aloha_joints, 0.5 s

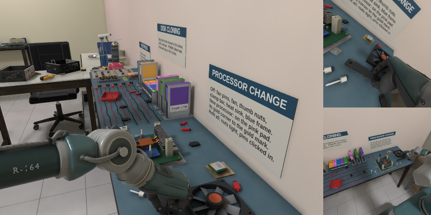R joints 60 84 -74 103 64 -41 33, 528 -412 25, 6 3 -100, 100 -6 5, 15, tips 15 31 124, 24 61 126, 7 61 125, -10 43 56, -22 42 51. Torso joints 608. Base. Camera 371 -773 429, 34 86 -38, 93 -37 -1
[1.049, 1.474, -1.287, 1.791, 1.122, -0.709, 0.583, 0.15, 0.015, 0.031, 0.124, 0.024, 0.061, 0.126, 0.007, 0.061, 0.125, -0.010, 0.043, 0.056, -0.022, 0.042, 0.051, 0.608, 0.000, 0.000, 0.000]

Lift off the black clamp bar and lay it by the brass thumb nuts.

[1.049, 1.474, -1.287, 1.791, 1.123, -0.710, 0.583, 0.23, 0.015, 0.028, 0.124, 0.024, 0.065, 0.126, 0.007, 0.065, 0.125, -0.011, 0.042, 0.057, -0.021, 0.041, 0.051, 0.608, 0.000, 0.000, 0.000]
